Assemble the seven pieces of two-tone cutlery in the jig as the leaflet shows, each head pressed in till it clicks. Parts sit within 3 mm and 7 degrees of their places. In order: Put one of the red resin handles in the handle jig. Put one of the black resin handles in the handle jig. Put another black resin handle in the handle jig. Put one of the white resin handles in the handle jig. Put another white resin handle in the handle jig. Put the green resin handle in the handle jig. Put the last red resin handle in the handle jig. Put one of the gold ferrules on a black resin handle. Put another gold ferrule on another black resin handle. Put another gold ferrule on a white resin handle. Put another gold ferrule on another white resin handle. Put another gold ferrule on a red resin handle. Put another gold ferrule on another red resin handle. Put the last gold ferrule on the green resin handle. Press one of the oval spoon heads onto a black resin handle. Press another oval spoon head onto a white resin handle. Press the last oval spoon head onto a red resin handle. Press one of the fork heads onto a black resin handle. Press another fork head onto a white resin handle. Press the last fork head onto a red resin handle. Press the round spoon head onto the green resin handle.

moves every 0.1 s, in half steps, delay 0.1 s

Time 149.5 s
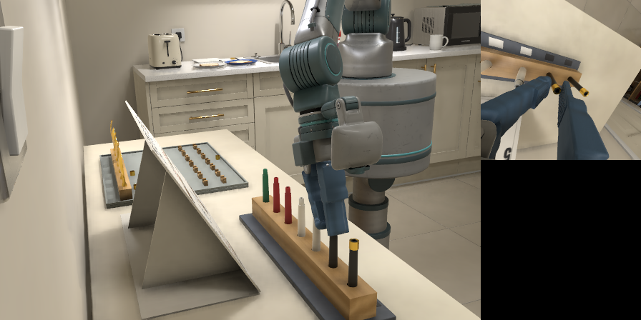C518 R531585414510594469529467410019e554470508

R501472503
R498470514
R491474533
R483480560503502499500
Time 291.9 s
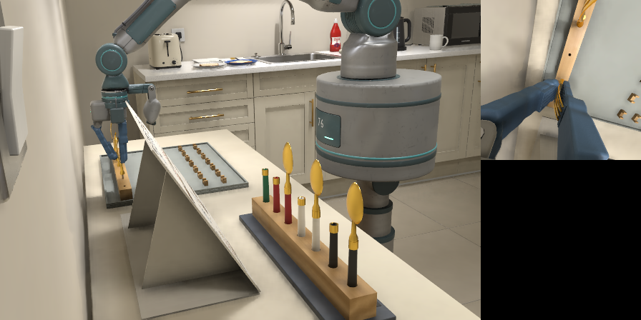C518 R418591545497600499596504529006e497472565

hold
hold
hold
hold
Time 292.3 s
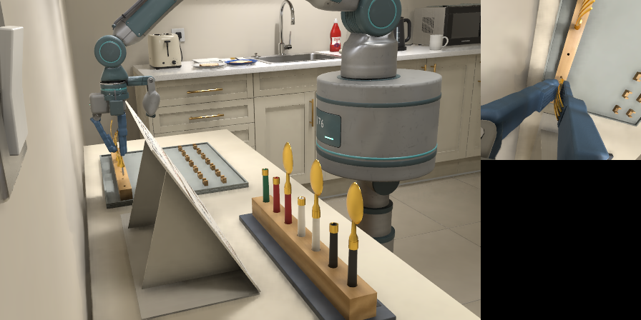C518 R419587545497600499596503529006e498470565

R518488497
R538480493501502498500
R566470489502502492500
R586464484503502488500
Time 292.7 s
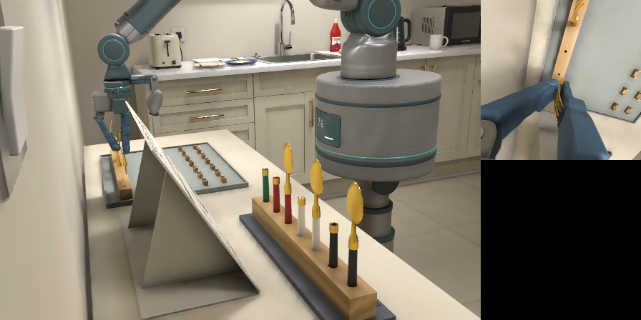C518 R422586544498600499596503529006e500466565

R599460481504502487500
R606460481506502485500
R605462480507504483500
R603462479506504485500
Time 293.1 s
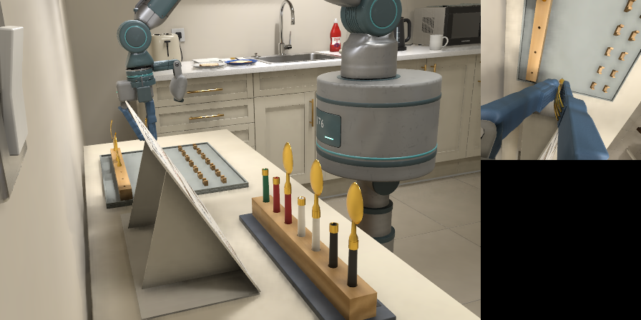C518 R443578540506600502596494527006e509452562

R602462474506502487500
R599464468507502489500
R594468458509500490500
R587470450508498492500
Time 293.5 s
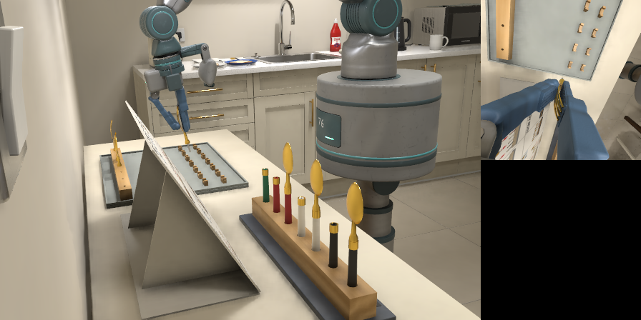C518 R464571534514599507596485524006e519441558

R581474444506498493500
R572478438505496495500
R564482432505496497500
R557484429504496499500
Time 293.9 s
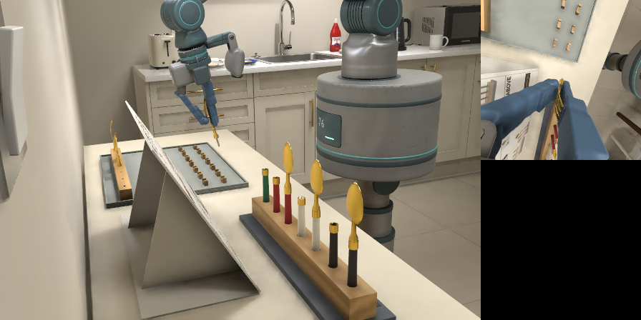C518 R482566522518598513595480525006e528436550

R549488423501496502500
R543490417501496502500
R541494408501496504500
R537496403500496506500
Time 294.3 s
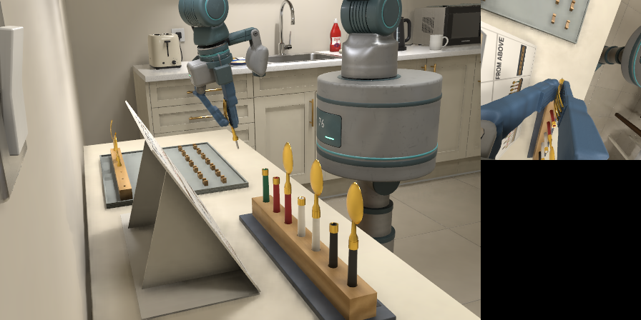C518 R493563505516597516594480527006e535436541

R534498400498498506500
R531498399496500507500
R530498396496500507500
R532496397495500509500
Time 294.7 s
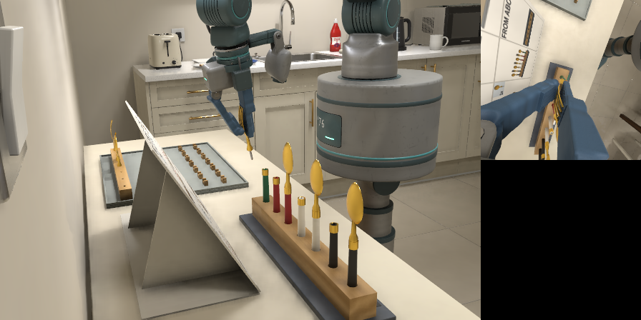C518 R500563482511598517595485529006e541441529

R532498397493500508500
R531498397491502508500
R531498397489502507500
R532498397489500507500
